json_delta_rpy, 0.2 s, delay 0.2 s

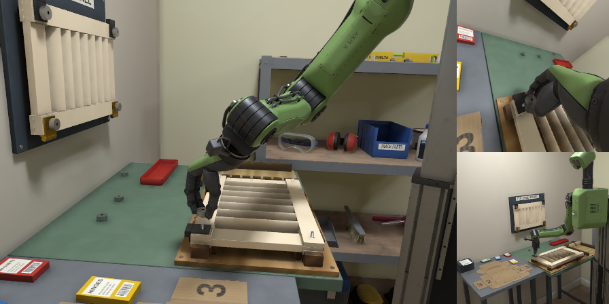R 328 -464 88, -1 -2 -100, -26 -96 3, 18, tips 16 30 124, 24 63 125, 6 62 125, -10 43 56. Base. Camera 853 -72 364, -82 -53 -23, -55 84 4

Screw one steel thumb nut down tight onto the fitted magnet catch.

{"arm": {"position": {"x": 0.3, "y": -0.5, "z": -5.8}, "rotation": {"roll": 0.7, "pitch": 0.1, "yaw": 0.0}, "grip": 0.03}}
